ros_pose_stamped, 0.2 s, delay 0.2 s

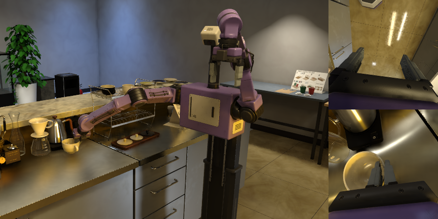R 500 -654 74, -11 -64 -76, -97 25 -7, 11. L 484 328 581, 0 0 -100, 0 100 0, 94. Base. Camera 1493 930 773, -72 -64 -26, -67 74 3
right_pose: {position: {x: 0.4996, y: -0.6538, z: 0.0738}, orientation: {x: 0.565, y: -0.750, z: 0.236, w: 0.250}}
right_gripper: {position: 0.0114}
left_pose: {position: {x: 0.4842, y: 0.3280, z: 0.5808}, orientation: {x: 0.000, y: -1.000, z: -0.001, w: 0.001}}
left_gripper: {position: 0.0940}
base: {forward: 0.0000, left: 0.0000, turn_left: 0.000}

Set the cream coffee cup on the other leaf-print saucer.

right_pose: {position: {x: 0.4722, y: -0.6720, z: 0.1742}, orientation: {x: 0.567, y: -0.748, z: 0.237, w: 0.249}}
right_gripper: {position: 0.0000}
left_pose: {position: {x: 0.4830, y: 0.3293, z: 0.5809}, orientation: {x: -0.001, y: -1.000, z: 0.000, w: 0.000}}
